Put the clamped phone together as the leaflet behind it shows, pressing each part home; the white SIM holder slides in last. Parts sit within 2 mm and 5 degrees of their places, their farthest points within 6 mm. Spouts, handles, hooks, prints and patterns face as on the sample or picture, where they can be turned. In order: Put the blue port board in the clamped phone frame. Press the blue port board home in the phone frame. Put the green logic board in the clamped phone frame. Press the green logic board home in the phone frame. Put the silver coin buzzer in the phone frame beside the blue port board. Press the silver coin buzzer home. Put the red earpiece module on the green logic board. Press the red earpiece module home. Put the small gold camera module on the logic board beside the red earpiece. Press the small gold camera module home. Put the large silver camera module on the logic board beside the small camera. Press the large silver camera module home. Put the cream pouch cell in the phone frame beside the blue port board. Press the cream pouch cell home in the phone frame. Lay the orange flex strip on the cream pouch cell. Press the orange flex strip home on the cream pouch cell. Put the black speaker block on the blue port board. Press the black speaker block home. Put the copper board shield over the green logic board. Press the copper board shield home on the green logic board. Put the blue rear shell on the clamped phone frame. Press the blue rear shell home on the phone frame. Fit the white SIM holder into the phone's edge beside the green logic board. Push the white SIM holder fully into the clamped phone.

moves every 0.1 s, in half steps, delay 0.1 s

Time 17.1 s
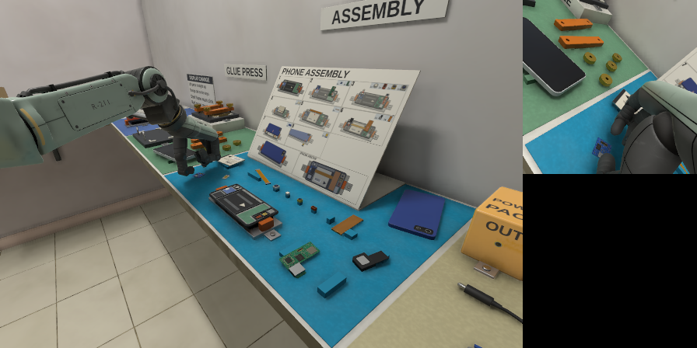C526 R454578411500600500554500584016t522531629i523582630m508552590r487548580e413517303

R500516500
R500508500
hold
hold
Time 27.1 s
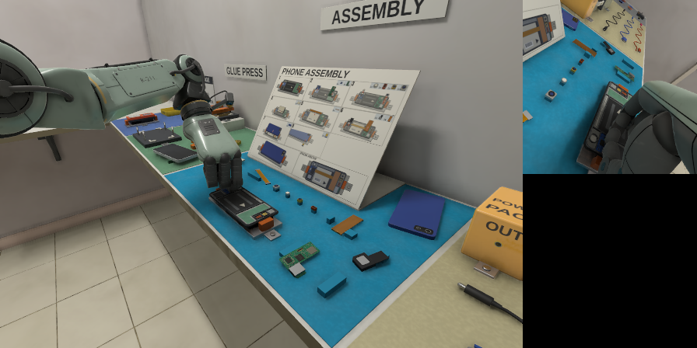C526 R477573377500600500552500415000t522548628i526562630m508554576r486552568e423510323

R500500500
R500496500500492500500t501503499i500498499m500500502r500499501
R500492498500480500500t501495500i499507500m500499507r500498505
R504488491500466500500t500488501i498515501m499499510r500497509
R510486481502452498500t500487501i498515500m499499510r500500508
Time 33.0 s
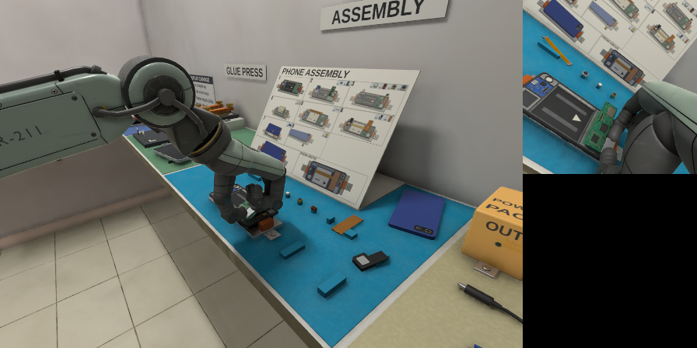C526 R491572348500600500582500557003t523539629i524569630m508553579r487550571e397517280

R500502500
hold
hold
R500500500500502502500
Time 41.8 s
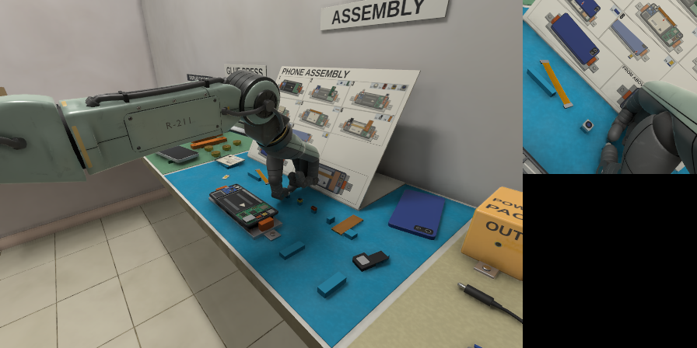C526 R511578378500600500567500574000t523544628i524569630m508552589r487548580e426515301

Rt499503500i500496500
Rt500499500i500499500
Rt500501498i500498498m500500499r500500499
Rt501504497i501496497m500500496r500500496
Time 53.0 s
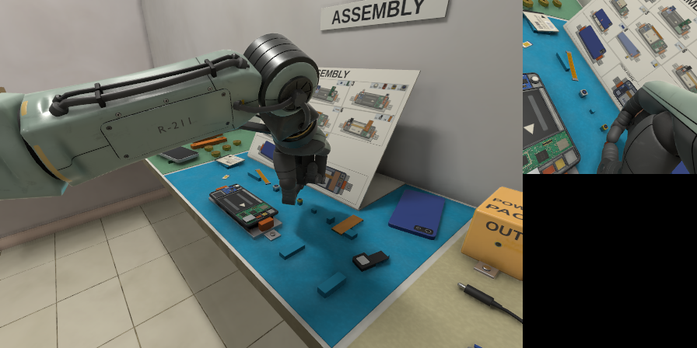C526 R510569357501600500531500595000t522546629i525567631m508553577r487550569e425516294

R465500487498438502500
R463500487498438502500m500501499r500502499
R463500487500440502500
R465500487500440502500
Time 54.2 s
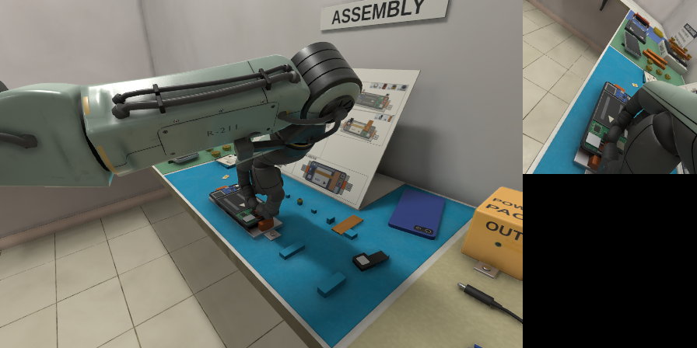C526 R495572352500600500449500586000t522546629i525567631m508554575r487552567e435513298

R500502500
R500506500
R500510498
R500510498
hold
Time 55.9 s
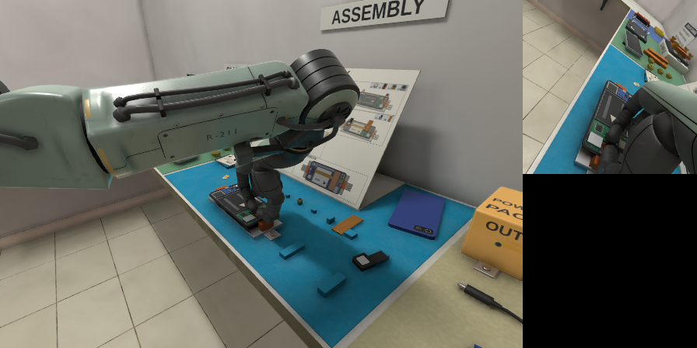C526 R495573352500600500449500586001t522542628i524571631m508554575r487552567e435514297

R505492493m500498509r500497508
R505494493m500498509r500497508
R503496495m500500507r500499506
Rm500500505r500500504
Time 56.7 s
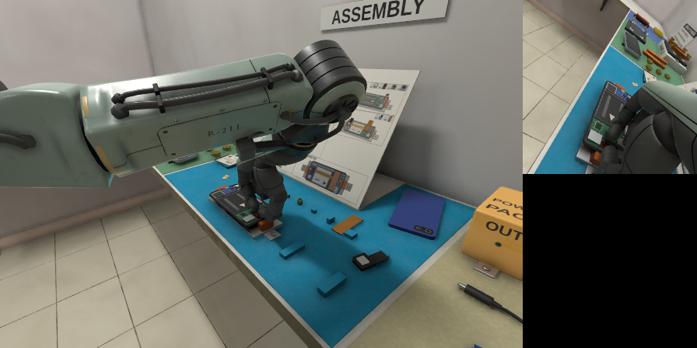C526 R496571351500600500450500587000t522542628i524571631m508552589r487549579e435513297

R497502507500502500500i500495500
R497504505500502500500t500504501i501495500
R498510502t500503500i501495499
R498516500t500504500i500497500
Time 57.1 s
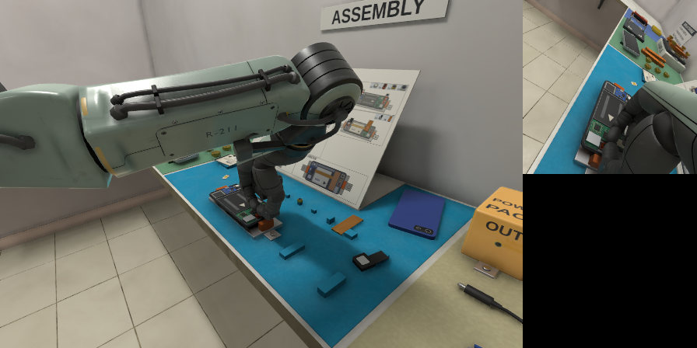C526 R495573352500600500451500587000t522547629i525564631m508552589r487549580e435514297

R500520502t500501499i500498499
R500526502t501503498i501497498m500501498r500500498
R498532502t501504498i501495498m500500496r500500496
R498534500
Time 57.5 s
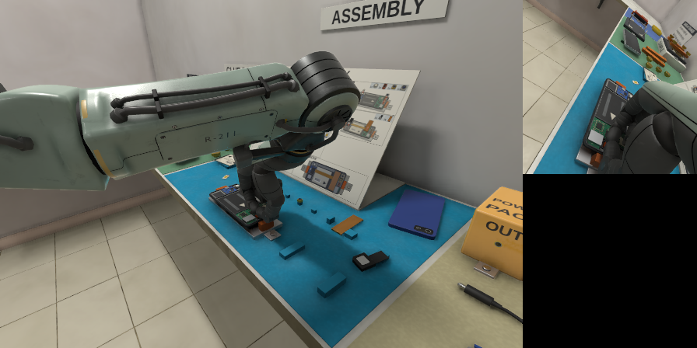C526 R496574352500600501451500587000t522548626i526562627m508553587r487549578e435513298

Rm500500496r500500496
Rm500500496r500500497
R500520498m500500496r500500497
R500508498m500500496r500501497
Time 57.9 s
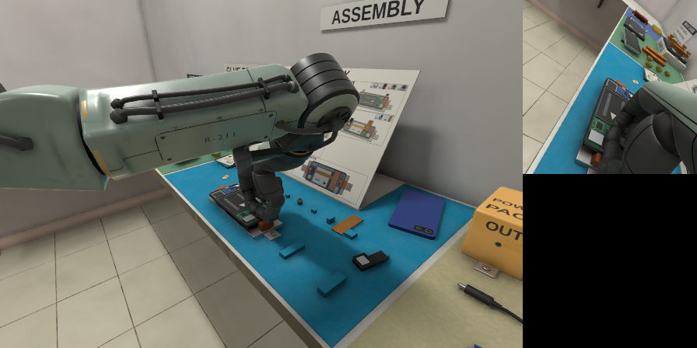C526 R495574352500600500451500587000t522548626i526562627m508552582r487549573e435513298

R501498496m500500496r500501497
R501490496m500500496r500501497
R500490498m500501497r500501497
R500494498t501505498
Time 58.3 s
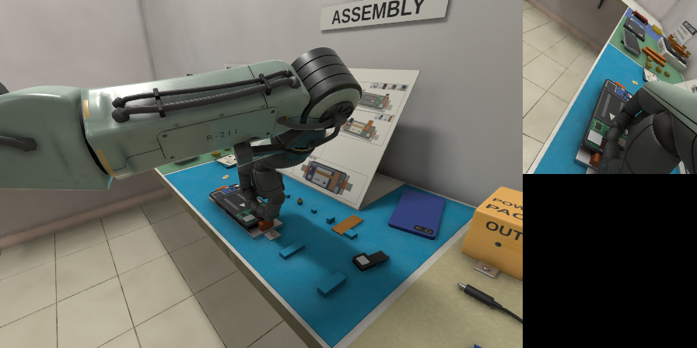C526 R496573352500600500451500587000t522548628i526562630m509553577r487550569e435514297

Rm500501499r500501498
Rm500501499r500501499
hold
hold
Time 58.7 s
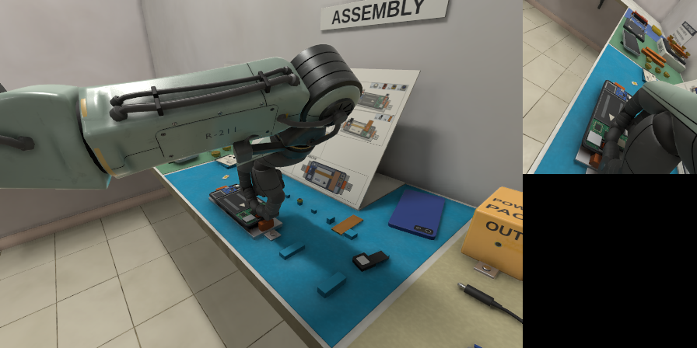C526 R496572352500600500451500587000t522548628i526562630m508554576r487551568e435514297

R505492503t500503498i500498498m500499502r500500501
R510482510t500498500i499504500m500499507r500498506
R531482530t500493501i499510501m499499512r500500508
R553488550500498500500t500492501i499510501r500498510
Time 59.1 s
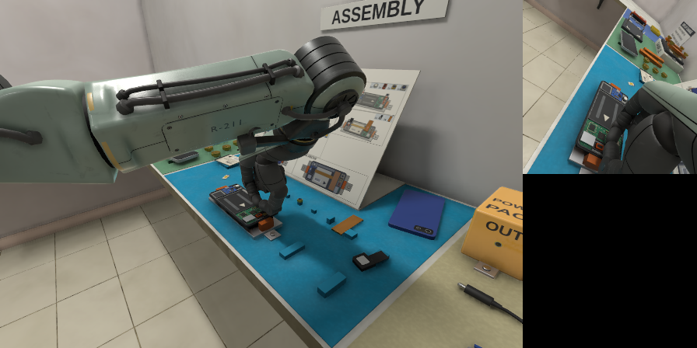C526 R499570355500600500451500587000t522546628i525567630m508553583r487550573e439512299

R566494560m500500506r500499506
R566498560500498500500r500498504
R555502550m500500502
R541506538502498498500
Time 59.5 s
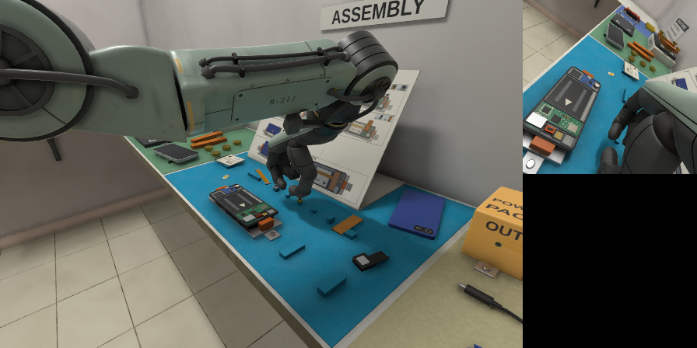C526 R513569367499600499450500586004t522540629i524573631m508553589r487548580e455503308

R526510525
R513512512
R505508503
R500504500500500500500
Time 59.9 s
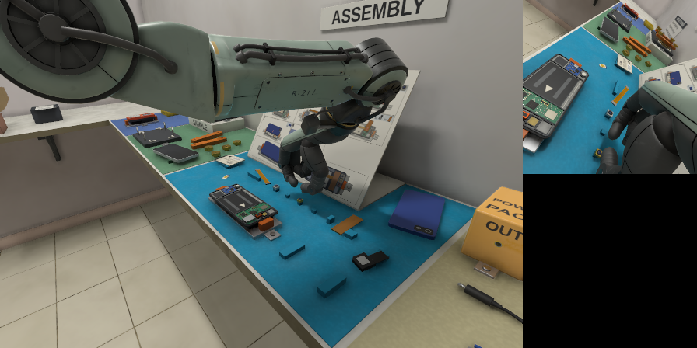C526 R516571371500600500449500586004t522540629i524574631m508553590r487548580e460500311

R500500500
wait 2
R500504500t501501500
R500510500
R502518500t500501500
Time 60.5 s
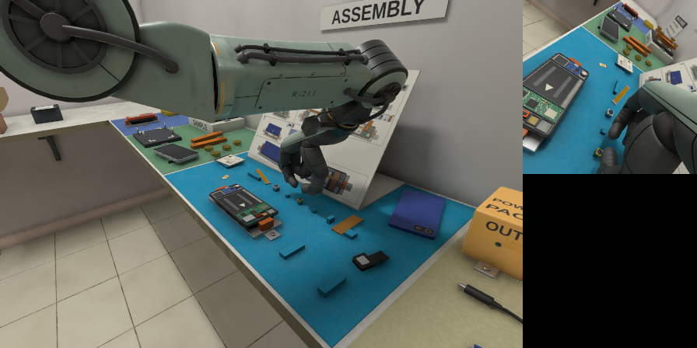C526 R516572371500600500449500586004t522540629i524574631m508553590r487548580e460500312

R502526500
R500524500
R500518500
R500510500
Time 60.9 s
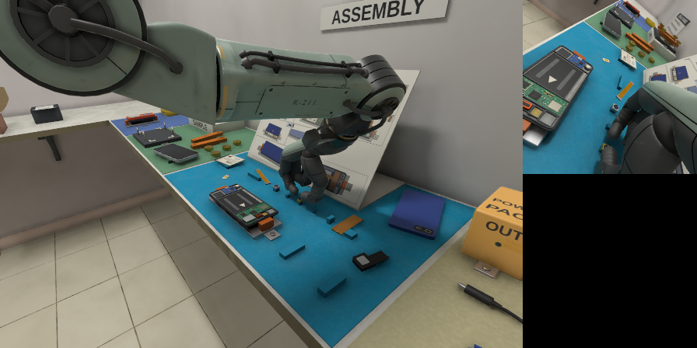C526 R517577371500600500449500586003t522541629i524574631m508553590r487548580e462498312

hold
hold
hold
Rt500503500i500497500
Rt500504500i500496500
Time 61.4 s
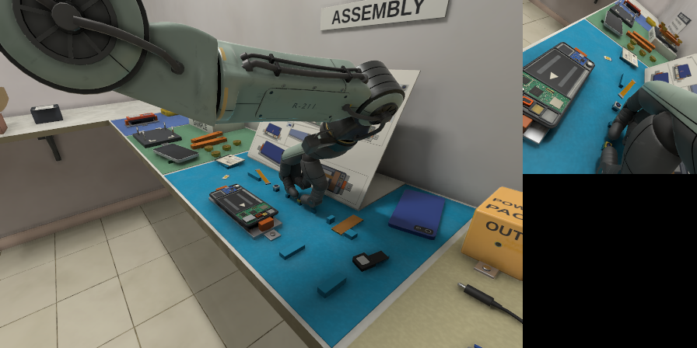C526 R517578371500600500449500586002t522541629i524573631m508553590r487548580e462498312

Rt500504500i500496500
Rt500503500i500496500
Rt500503500i500496500
Rt500503500i501496500
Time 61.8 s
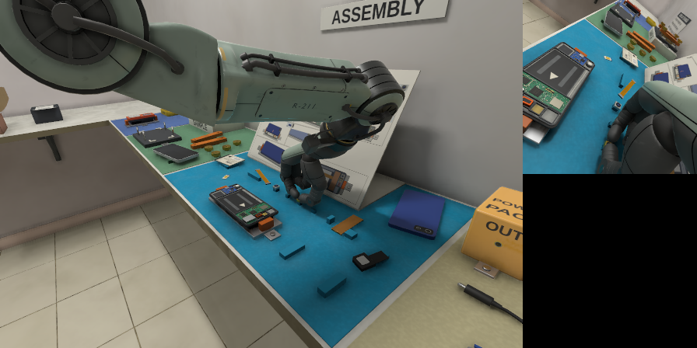C526 R517578371500600500449500586000t522545629i524568631m508553590r487548580e462498312

Rt500499499i500500499
Rt500502498i500497498m500500498r500500498
Rt501504497i501495497m500499496r500500496
Rt501505497
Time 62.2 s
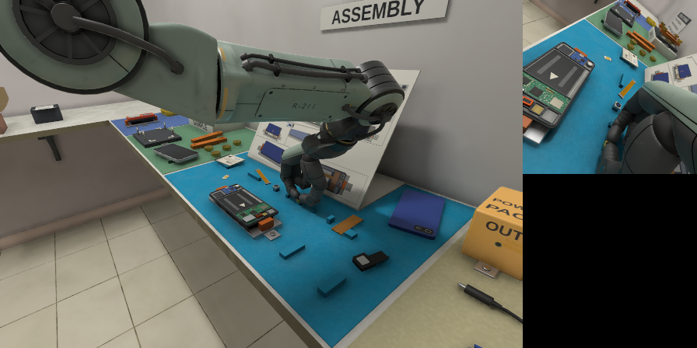C526 R517578371500600500449500586000t522545628i525568630m508552588r487548578e462498312

R498490498i501495498m500500496r500500496
R498476498m500500496r500500497
R485468487m500500496r500500497
R470464472m500500496r500501497
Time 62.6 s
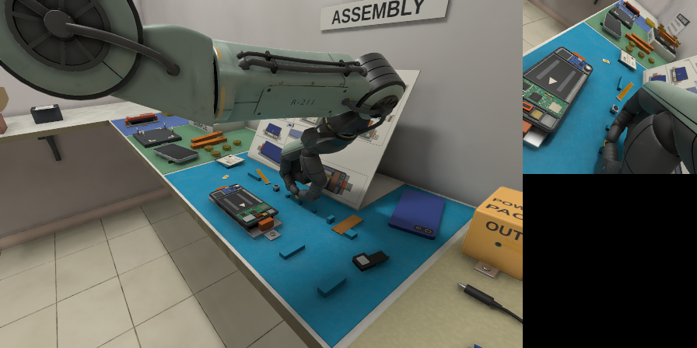C526 R515573370500600500449500586000t522545628i525567631m508552583r487548574e459501311

R457468460
R447480452m500500496r500501497
R442494447
R447504452500502502500m500501497r500501497
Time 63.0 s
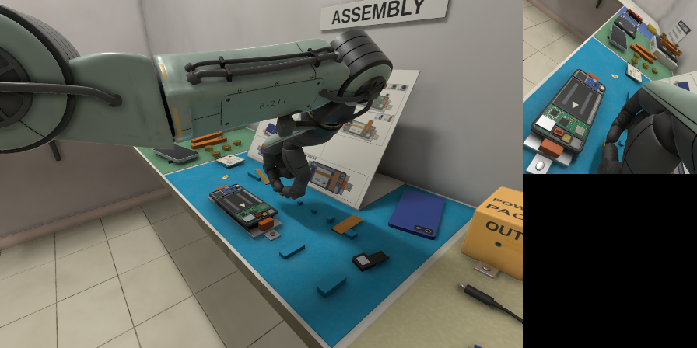C526 R504569360501600500449500586000t522545628i525567631m508552578r487549570e445509303

R460510464
R477514478
R490514490t501506498m500501499r499502499
hold
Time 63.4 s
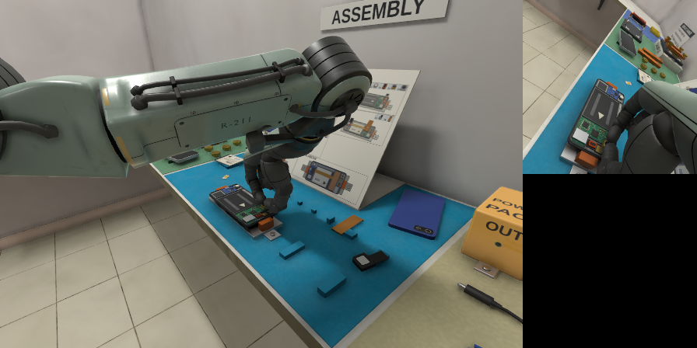C526 R498571354500600501450499587000t522545628i525567631m508553576r486551568e438512299

R500502500498500500500
hold
R498500500
hold
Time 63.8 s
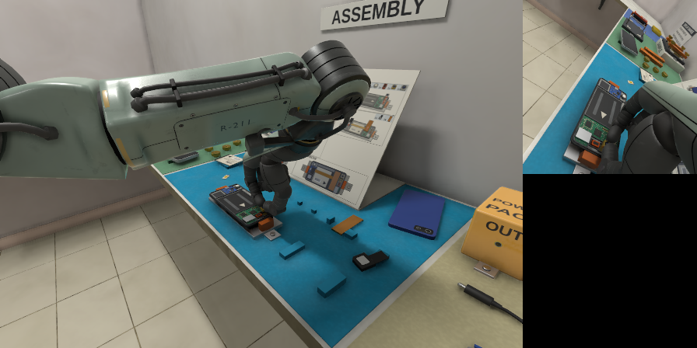C526 R498571354500600500450500587000t522545629i525567631m508554576r486552567e438512299

R500500500
R502502500
R502506502
R502508502
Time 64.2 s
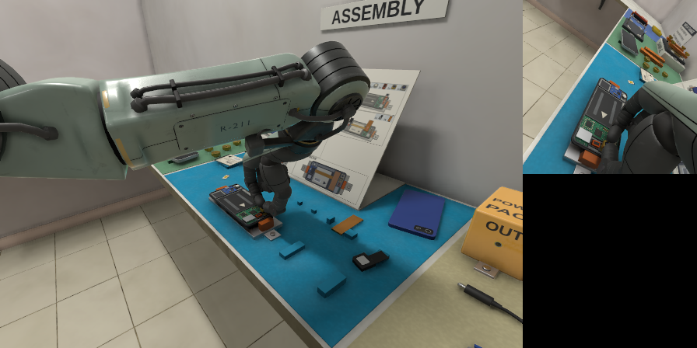C526 R498572354500600500450500587000t522545629i525567631m508554576r486552567e438512299

R502508500
R500506500
hold
hold
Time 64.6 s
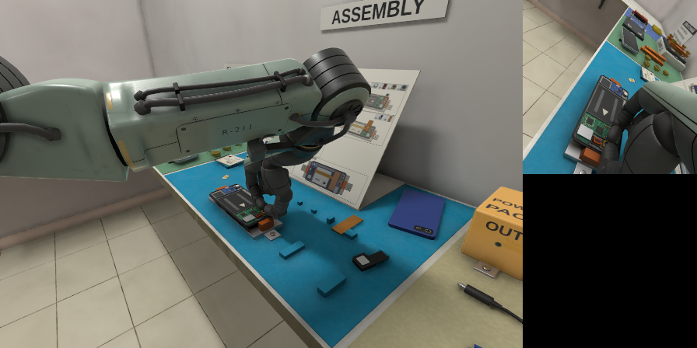C526 R499573354500600500450500587000t522545629i525567631m508554576r486552567e439512299

Rt501504498i501496498
R498500502t500501499i500499499
R497500505t500499500i500501500
R495500507
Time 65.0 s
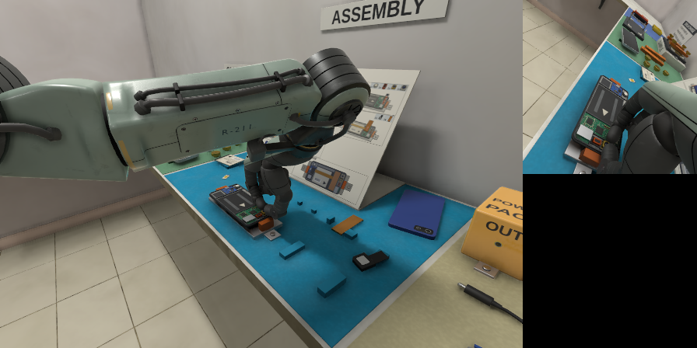C526 R499573355500600500450500587000t522544629i525567630m508554576r486552567e439512299

Ri500502501
Rt500500499i499502500
R500500498t500499499i499503500
R503498495
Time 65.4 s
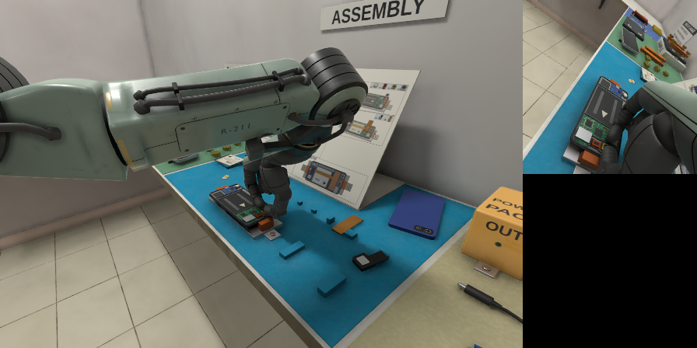C526 R498573355500600500450500586001t522541629i524570631m508554576r486552567e438512299

R505492493
R503488493m500499506r500498505
R503492493m500499507r501497508
R505496493m500500507r501497508
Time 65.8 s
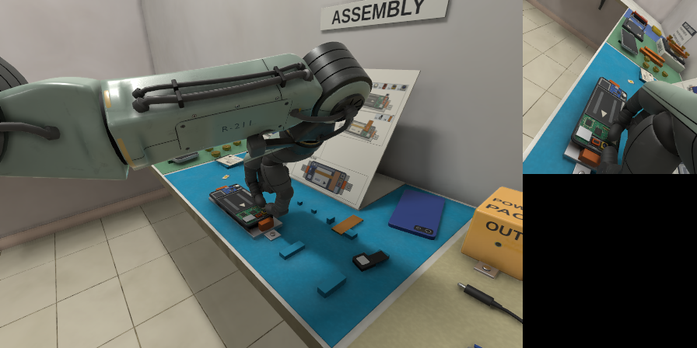C526 R499572354500600500450500587002t522541629i524571631m508553581r486550572e439512299

Rt500501500m500501505r500499506
R502498498m500501504r500500504
Rr500500503
Rm500500502
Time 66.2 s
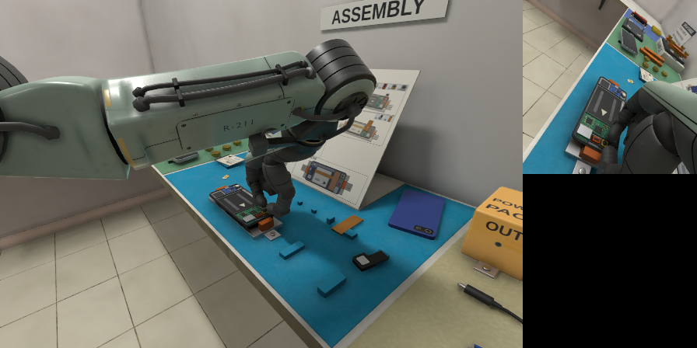C526 R499571353500600500450500587002t522542629i524571631m508554586r487549579e439512299

Rt500502500i500498500m500499504
R498500502t500505500i501495500
R495502505500502500500i501495500m500499502
R495504503t500504500i501495500
R496504503t500504500i500495500
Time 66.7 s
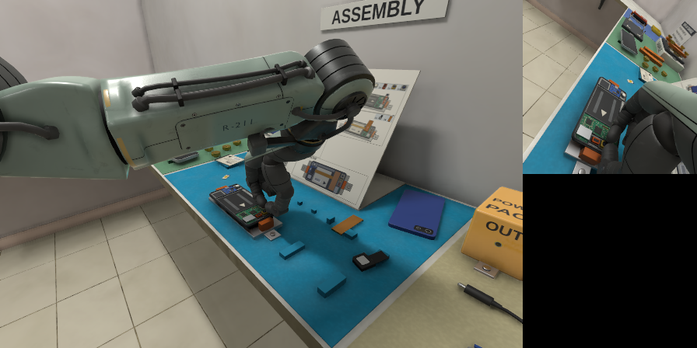C526 R499571354500600500451500587000t522546629i525567631m508553590r487548579e438512299

R498508502t500504500
R498516502t500501499i500498499
R498520502t501502498i501497498m500500497r500500498
R498526500500502500500m500500496r500500496
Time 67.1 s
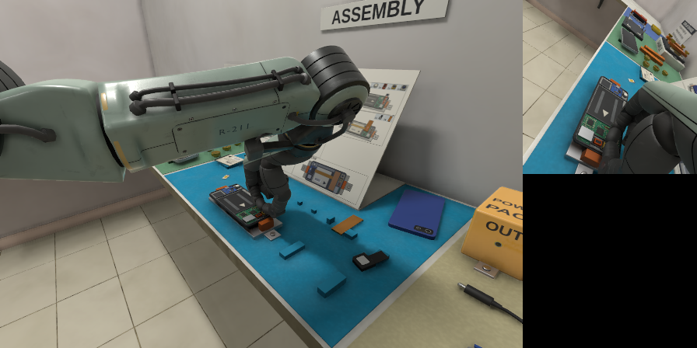C526 R498573354500600500451500587000t522548628i525563630m508552589r487548579e438512299

R498530500t501505499i501496499
R498534500t501506499i501494499m500500496r500500497
R498534500m500500496r500500497
R498532498i500495500m500500496r500500497
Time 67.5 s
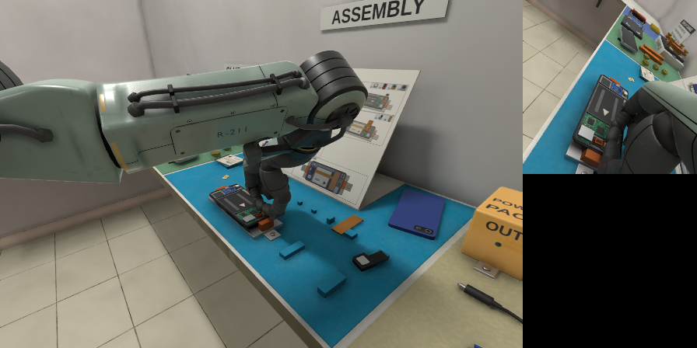C526 R498574355500600501451500587000t523548626i526563628m508552584r487549575e438512299

R498522498m500500496r500501497
R499510496m500500496r500501497
R499498496
R499490496m500501497r500501497
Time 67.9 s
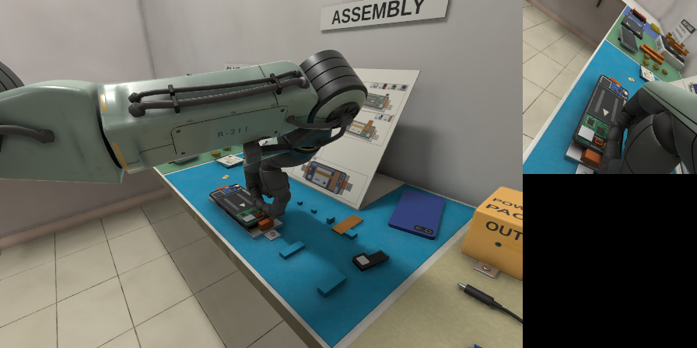C526 R498573354500600500451500587000t522549627i525563629m508553579r487550571e438513299

R501492496
Rm500501498r500501498
R500498500r500502499
Rr500501499
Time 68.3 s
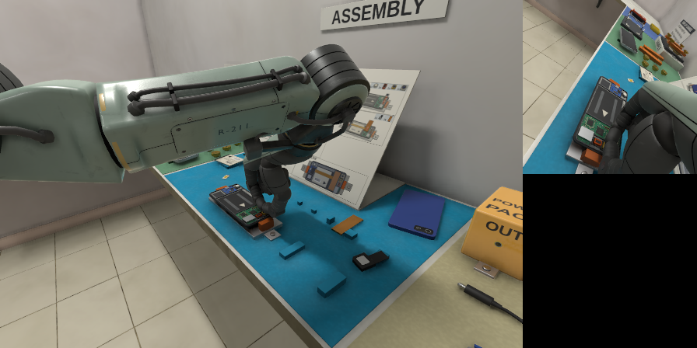C526 R498572354500600500451500587000t522549628i525562630m508554576r487551568e438513299

hold
hold
R501494504t501504498i501497498m500500502r500499501
R502484512t500497499i499504499m500497504r500498506
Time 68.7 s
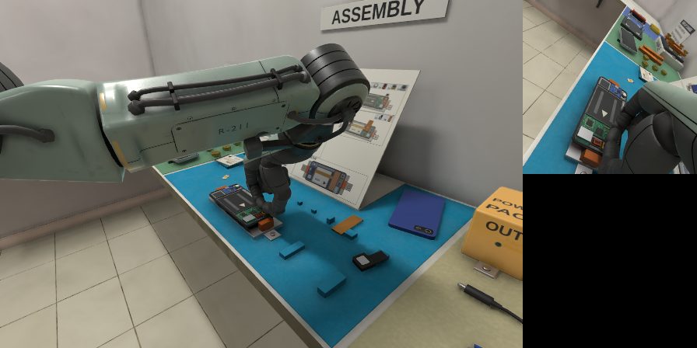C526 R498572354500600500451500587000t522549628i525562630m508554576r487552567e438513299

R507482535t500491501i499511501m500501509r500498509
R511486561t500490501i499511501m500500511r500500508
R515492579i499508501r500499507
R519498588t500497500m500499505
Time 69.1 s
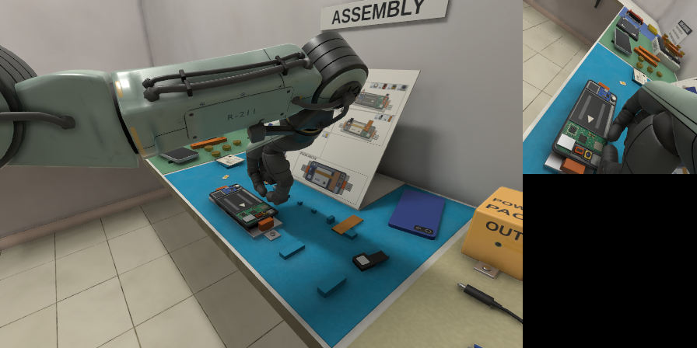C526 R500569364500600500451500587004t522540629i524573631m508553587r487550577e443510304

R518500584
R514500575502498500500
R510504559i500499500
R509508545
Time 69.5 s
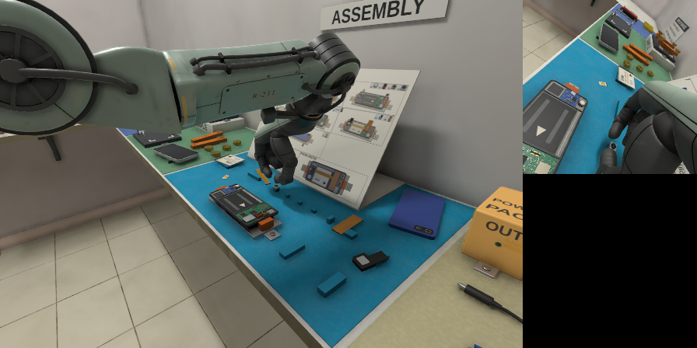C526 R504569382500600500450500587006t522538629i524575631m508552590r487548580e451504314

R506512529
R503512514
R501508504
hold
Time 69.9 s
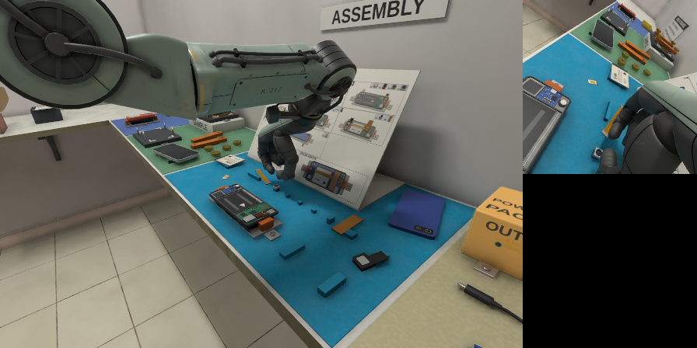C526 R505571387500600500450500587006t522538629i524574631m508552590r487548580e453502317

hold
hold
R500506498
R500514498
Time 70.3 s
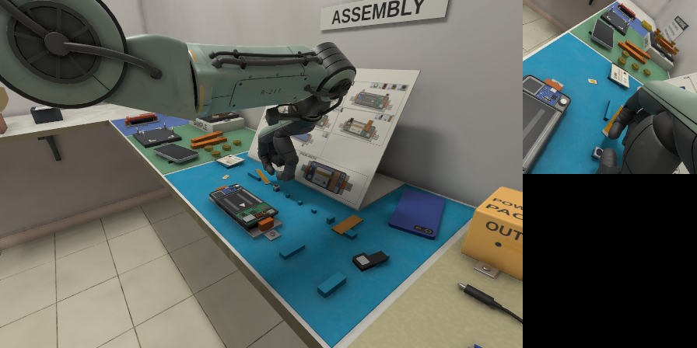C526 R505571387500600500450500587006t522538629i524574631m508552590r487548580e453502317

R500522500t500501500
R500526500
R500522500
R500516500
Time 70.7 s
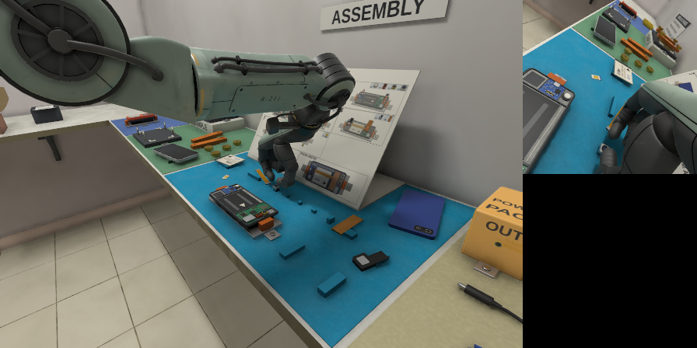C526 R505577387500600500450500587005t522539629i524574631m508552590r487548580e454501317

hold
hold
hold
hold
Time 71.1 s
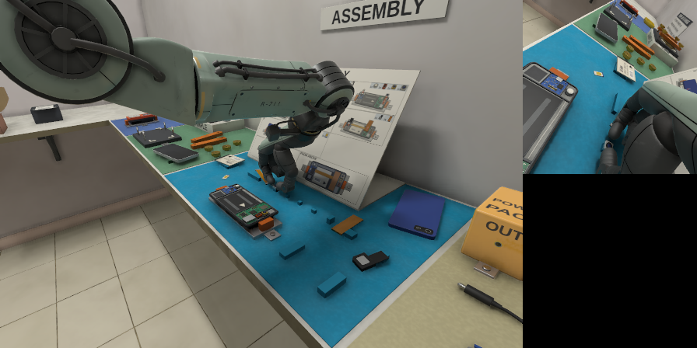C526 R505578387500600500451500587005t522539629i524574631m508552590r487548580e454501317

Rt500503500i500497500
Rt500504500i500495500
Rt500504500
Rt500503500i501495500
Rt500503500i501495500
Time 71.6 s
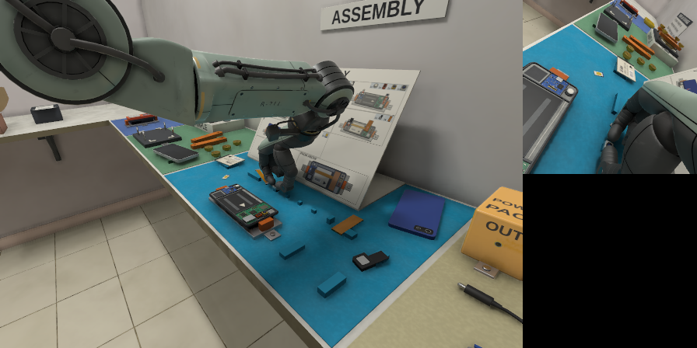C526 R505578387500600500451500587000t522543629i524570631m508552590r487548580e454501317

Rt500499499i500499499
Rt500502498i500497498m500500498r500500498
Rt501505496i501495496m500499496r500500496
R502494500
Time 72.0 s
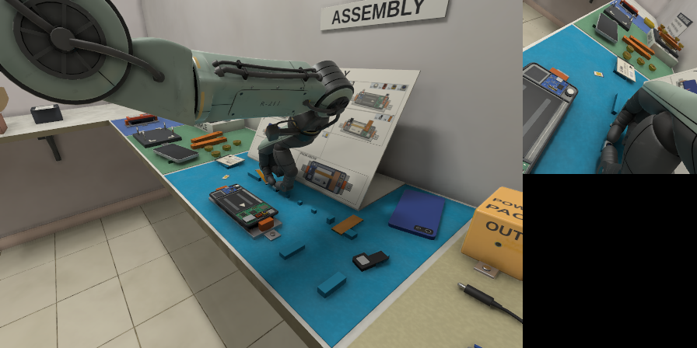C526 R505578387500600500451500587000t522542629i524569631m508552589r487548579e454501317

R500482498t501507497i501494497m500500496r500500496
R499468484m500500496r500500497
R494458460m500500496r500500497
R491464437500498500500m500500496r500501497
